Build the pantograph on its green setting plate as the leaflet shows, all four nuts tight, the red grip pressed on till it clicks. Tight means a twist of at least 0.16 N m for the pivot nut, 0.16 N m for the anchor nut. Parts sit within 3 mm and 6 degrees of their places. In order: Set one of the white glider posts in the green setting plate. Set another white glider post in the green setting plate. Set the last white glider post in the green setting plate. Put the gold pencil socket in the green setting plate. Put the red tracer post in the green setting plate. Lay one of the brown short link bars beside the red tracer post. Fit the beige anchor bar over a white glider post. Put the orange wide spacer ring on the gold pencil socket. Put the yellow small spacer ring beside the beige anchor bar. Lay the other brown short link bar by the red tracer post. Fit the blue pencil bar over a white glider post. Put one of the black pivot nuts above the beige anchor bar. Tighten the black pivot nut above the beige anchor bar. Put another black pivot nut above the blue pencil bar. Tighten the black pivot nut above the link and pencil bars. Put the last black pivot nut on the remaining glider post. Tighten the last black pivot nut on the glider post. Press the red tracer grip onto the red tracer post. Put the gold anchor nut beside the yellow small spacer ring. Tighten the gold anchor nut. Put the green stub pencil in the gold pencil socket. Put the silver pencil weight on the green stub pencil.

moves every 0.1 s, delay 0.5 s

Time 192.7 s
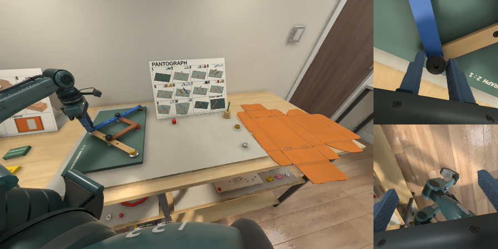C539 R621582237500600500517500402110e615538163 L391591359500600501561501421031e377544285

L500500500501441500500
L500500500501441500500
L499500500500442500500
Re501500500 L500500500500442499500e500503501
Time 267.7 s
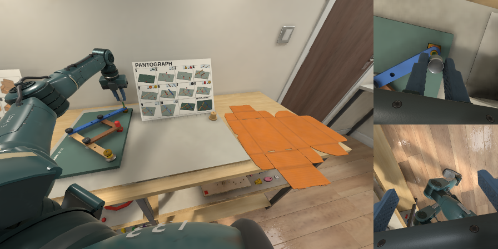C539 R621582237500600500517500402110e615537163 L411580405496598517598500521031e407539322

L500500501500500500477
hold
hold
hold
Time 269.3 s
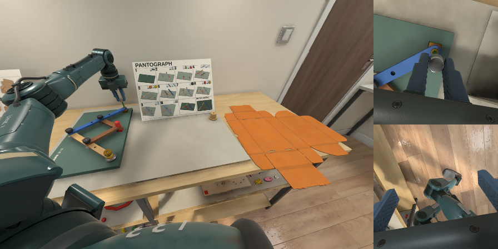C539 R620582237500600500517500402110e615537162 L411580405496598517598500521020e407539322

L500500498
L501500498
L502500499
L502500501
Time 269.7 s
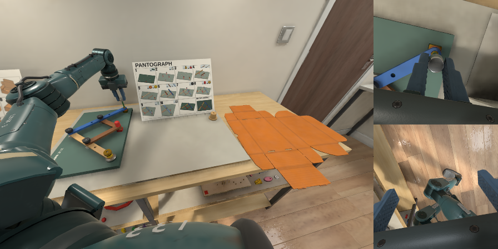C539 R621582237500600500517500402110e615537162 L410580405496598517598500521020e407539322

hold
L500500501
hold
L499500500
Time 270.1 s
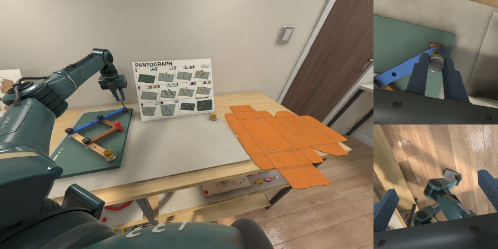C539 R621582237500600500517500402110e615537163 L410580405496598517598500521020e406539321

hold
hold
hold
L500500500500500500515
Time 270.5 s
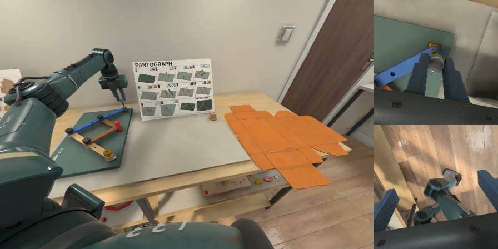C539 R621582237500600500517500402110e615537162 L410580405496598517598500521020e407539322

L500500500500500500514
hold
hold
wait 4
L500490499499501500500
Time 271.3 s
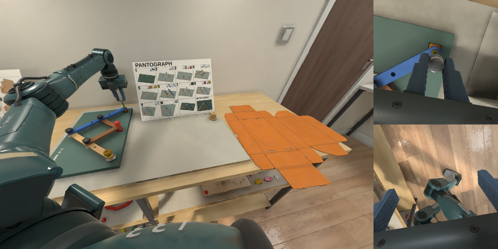C539 R621582237500600500517500402110e615537162 L410580405496598517598500521025e407539322

L501480495499502499500
L506475481497506499500
L510477465496510499525
L513480456497511499500e468497474
L514483452499512498500
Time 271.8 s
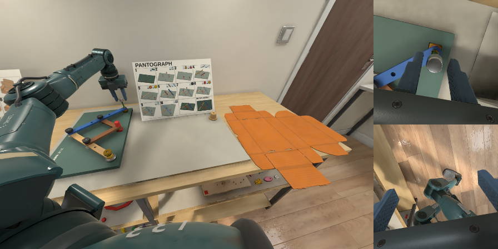C539 R621582237500600500517500402110e615537162 L410580405496598517598500521034e407538322

L515486453501512496500
L514488457501511496500
L510491468497509498500
L506494478492508501500
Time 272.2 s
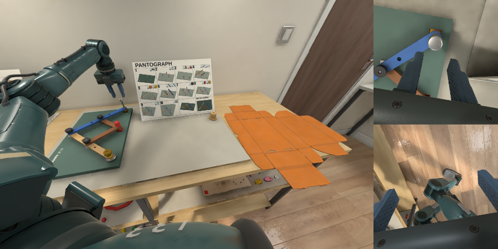C539 R621582237500600500517500402110e615537162 L413570395499599514599499511040e398536315

L504497484489507504500
L503498486490505504500
L502498491494503502500
hold
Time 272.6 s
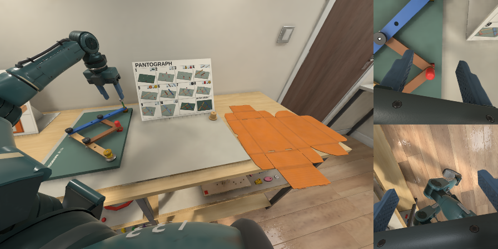C539 R621582237500600500517500402110e615537163 L419564377505599515600496495059e388537305

hold
hold
hold
hold
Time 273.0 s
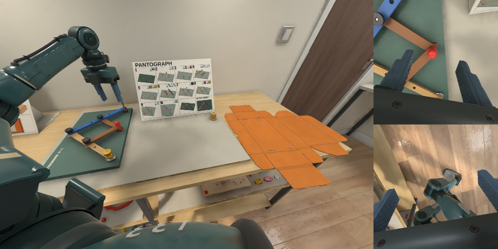C539 R620582237500600500517500402110e615537163 L420563371501600502599499487059e390537307

hold
hold
hold
hold
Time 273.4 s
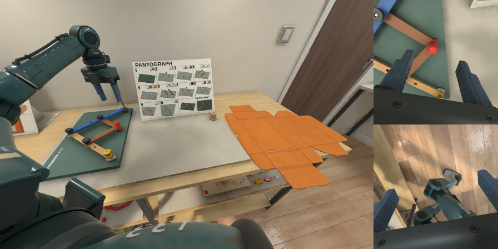C539 R620582237500600500517500402110e615537163 L420563370501600501599499486059e390537307

hold
hold
hold
hold
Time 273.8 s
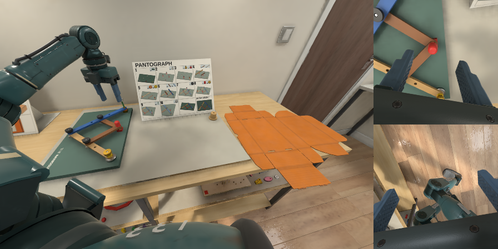C539 R621582237500600500517500402110e615537163 L420563370501600501599499486059e390537307

done
